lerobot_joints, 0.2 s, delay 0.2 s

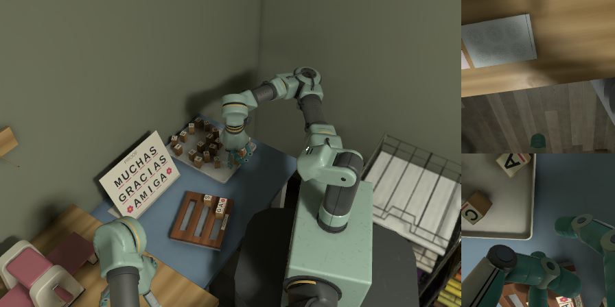R joints 98 79 -89 131 -122 117 61, 333 -366 86, 0 1 -100, -68 73 1, 35, tips 0 27 106, 22 13 147, -21 12 146. L joints 127 46 -100 110 -102 120 -67, 411 226 248, 0 0 -100, 0 -100 0, 142, tips 0 82 147, 71 -41 147, -71 -41 147. Torso joints 252. Base. Camera 119 580 1161, 16 -66 -73, -97 -23 0
{"right_j1.pos": 98.4, "right_j2.pos": 78.8, "right_j3.pos": -89.2, "right_j4.pos": 131.4, "right_j5.pos": -121.9, "right_j6.pos": 117.1, "right_j7.pos": 60.8, "right_grip.pos": 25, "right_thumb_x.pos": 0.0, "right_thumb_y.pos": 27.1, "right_thumb_z.pos": 105.8, "right_index_x.pos": 21.9, "right_index_y.pos": 12.7, "right_index_z.pos": 146.7, "right_middle_x.pos": -21.4, "right_middle_y.pos": 12.2, "right_middle_z.pos": 146.5, "left_j1.pos": 126.5, "left_j2.pos": 46.3, "left_j3.pos": -99.6, "left_j4.pos": 110.4, "left_j5.pos": -101.9, "left_j6.pos": 120.3, "left_j7.pos": -67.2, "left_grip.pos": 100, "left_thumb_x.pos": 0.0, "left_thumb_y.pos": 82.0, "left_thumb_z.pos": 146.6, "left_index_x.pos": 71.1, "left_index_y.pos": -41.0, "left_index_z.pos": 146.5, "left_middle_x.pos": -71.1, "left_middle_y.pos": -41.0, "left_middle_z.pos": 146.5, "t1.pos": 251.9, "forward.pos": 0.0, "left.pos": 0.0, "turn_left.pos": 0.0}

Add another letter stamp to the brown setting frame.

{"right_j1.pos": 99.1, "right_j2.pos": 90.4, "right_j3.pos": -91.5, "right_j4.pos": 117.7, "right_j5.pos": -126.9, "right_j6.pos": 119.0, "right_j7.pos": 4.2, "right_grip.pos": 25, "right_thumb_x.pos": 0.0, "right_thumb_y.pos": 27.0, "right_thumb_z.pos": 105.5, "right_index_x.pos": 22.4, "right_index_y.pos": 12.4, "right_index_z.pos": 146.8, "right_middle_x.pos": -21.3, "right_middle_y.pos": 12.2, "right_middle_z.pos": 146.5, "left_j1.pos": 126.5, "left_j2.pos": 46.3, "left_j3.pos": -99.7, "left_j4.pos": 110.3, "left_j5.pos": -101.9, "left_j6.pos": 120.3, "left_j7.pos": -67.3, "left_grip.pos": 100, "left_thumb_x.pos": 0.0, "left_thumb_y.pos": 82.0, "left_thumb_z.pos": 146.6, "left_index_x.pos": 71.1, "left_index_y.pos": -41.0, "left_index_z.pos": 146.5, "left_middle_x.pos": -71.1, "left_middle_y.pos": -41.0, "left_middle_z.pos": 146.5, "t1.pos": 251.9, "forward.pos": 0.0, "left.pos": 0.1, "turn_left.pos": 0.0}
